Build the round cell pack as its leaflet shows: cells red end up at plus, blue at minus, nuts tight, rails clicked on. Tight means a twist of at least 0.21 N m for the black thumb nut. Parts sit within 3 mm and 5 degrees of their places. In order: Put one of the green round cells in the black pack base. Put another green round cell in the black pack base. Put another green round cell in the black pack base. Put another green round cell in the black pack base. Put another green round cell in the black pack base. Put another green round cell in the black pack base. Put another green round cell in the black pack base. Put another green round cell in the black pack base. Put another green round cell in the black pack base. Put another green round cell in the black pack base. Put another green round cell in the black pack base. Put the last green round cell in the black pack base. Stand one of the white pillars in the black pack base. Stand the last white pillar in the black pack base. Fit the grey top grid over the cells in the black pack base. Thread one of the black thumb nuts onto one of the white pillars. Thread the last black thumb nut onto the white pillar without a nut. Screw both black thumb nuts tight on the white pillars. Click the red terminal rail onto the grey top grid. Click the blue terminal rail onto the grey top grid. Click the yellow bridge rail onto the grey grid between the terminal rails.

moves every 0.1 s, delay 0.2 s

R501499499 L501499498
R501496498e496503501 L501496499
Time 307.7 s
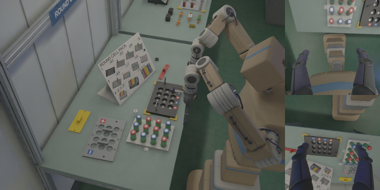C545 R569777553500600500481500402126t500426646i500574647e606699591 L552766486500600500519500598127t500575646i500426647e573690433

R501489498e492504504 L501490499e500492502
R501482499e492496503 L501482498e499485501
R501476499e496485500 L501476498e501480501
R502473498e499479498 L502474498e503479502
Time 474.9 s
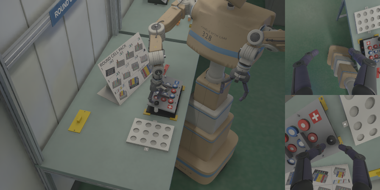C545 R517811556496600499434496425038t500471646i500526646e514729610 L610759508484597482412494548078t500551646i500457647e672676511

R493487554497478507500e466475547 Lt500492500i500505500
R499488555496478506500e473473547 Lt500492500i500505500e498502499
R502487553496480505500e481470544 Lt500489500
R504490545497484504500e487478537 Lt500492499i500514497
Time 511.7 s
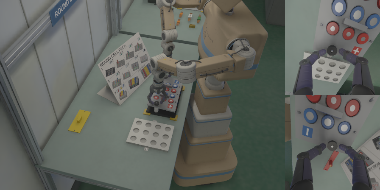C545 R537818612500600500400500495035t500474646i500526647e535706648 L521818552500600500599500513035t500525645i500475646e553727515

R501501501t500504500i500494499 L501500500t500496500i500504500
R501502501 L501501500
R501501500t500504500i500495500 Li500504500
Ri500495500 Lt500497500i500504500
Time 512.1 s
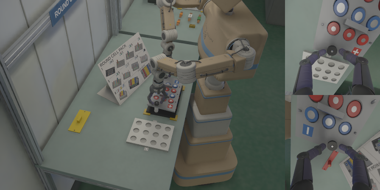C545 R537819613500600500400500495029t500477646i500522646e535706648 L521819552500600500599500513030t500523645i500477646e553727515

Rt500505499i500493498 Lt500497501i500499500
R501499501500504500500t500510496i500485494 L502499501500503501500t500501501i500501500
R501499501500523500500t500515494i500478491 L502499501500522501500t500496498i500509497e499494502
R501499500500543500500 L501499500500543500500t500491496i500519494
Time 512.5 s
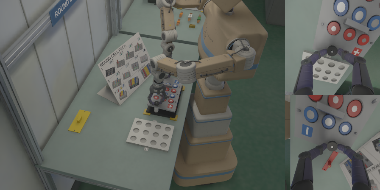C545 R537819613501600500400500502025t500478645i500520646e535706648 L522819552500600500600500506028t500521646i500477647e553727515

R501499500500552501500t500515495 L501498501500553500500t500486494i500523491
R501498500500553501500 L502498501500554500500
R502498500500556500500 L502498501500555500500t500486495i500521492e498487507
R501498500500555500500 L502498501500554500500
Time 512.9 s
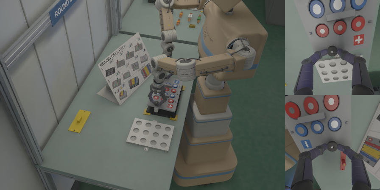C545 R537819613501600500430500572023t500479645i500519646e533711651 L521819552500600500575500434023t500519645i500480646e552723516

R501498500500554501500 L502498501500554500500
R501499500500555501500 L502498501500555500500
R501499500500554500500 L503498501500554500500e499488509
R501498500500554500500e498508504 L503498500500554500500
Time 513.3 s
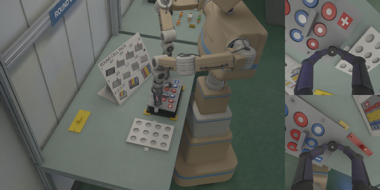C545 R537819612500600500505500600023t500480645i500520646e531716655 L521819552500600500503500400022t500519645i500481646e552718518

R501498501500554501500 L503498500499554500500e499497504
R501499500501555501500 L503498500499555500500e499503500
R501498500501555500500t500513495i500478491 L503498500500554500500e500503500
R501498500500555500500 L502498500500554500500e500501502
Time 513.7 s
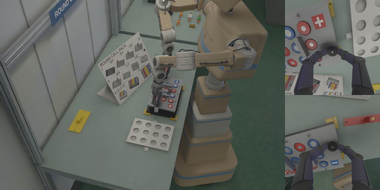C545 R537819612500600500569500572023t500480645i500520646e531720657 L521819552500600500437500422023t500520645i500481646e551715520

R501498501500555500500 L502498500500554500500e500501503
R501498501500555500500 L502498500500555500500e500503501
R501499500500554501500e500502500 L502498499500554500500
R501498500500555501500 L502498499500555500500e500501502
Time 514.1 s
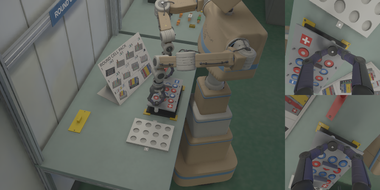C545 R537819613501600500600499498023t500480645i500520646e530725659 L521819552500600500400500493023t500520645i500481646e551716520

R501498500500554500500e500500501 L502498500499554500500e499504501
R501498500500555500500e500499499 L502498500500554500500e499504500
R501498500500555500500e500500500 L502498500500555500500
R501498500500555500500e500499500 L502498500500555501500e500500501
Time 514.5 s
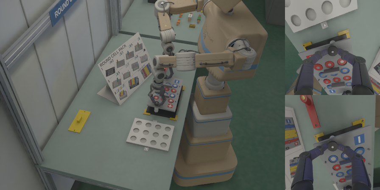C545 R537819612500600500567500426023t500480645i500520646e530725659 L521819552500600500426500568022t500520645i500481646e551716520

R501498501500554500500 L502498500500554501500e500503498
R501498500500554500500e500499500 L501498500500554500500e499501500
R501498500500554500500 L501498500500553500500e500502502
R501498500500554500500e500499500 L502498500500554500500
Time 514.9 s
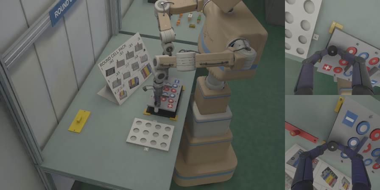C545 R537819612500600500490500400023t500480645i500519646e530725659 L521819552500600500500500600023t500520645i500481646e551715520

R501498501500555500500e500499499 L502498500500555500500
R501498501500551500500 L502498501500551500500
R501498501500532500500 L502498501500532500500
hold
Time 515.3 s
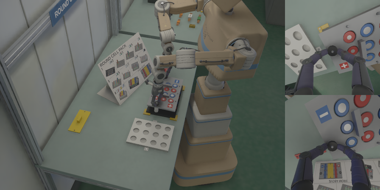C545 R537819612501600500422501437023t500479645i500519646e530726659 L521819552500600500571500570022t500519645i500481646e551712522

R501498500500502501500
L502498500500500500500
hold
Rt500511496i500484494 Lt500490496i500516494
